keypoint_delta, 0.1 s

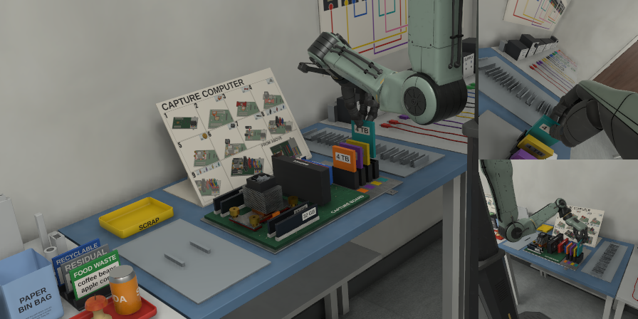R 269 525 1572, 7 99 7, 76 -10 64, 5, tips 19 43 148, 31 66 150, 8 67 150, -13 52 67. Base. Camera 1493, -4 36 93, 99 11 0

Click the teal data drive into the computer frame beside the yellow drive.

R501506502504500503498501496t501514495i498492497m500494497r500500500 B500500500
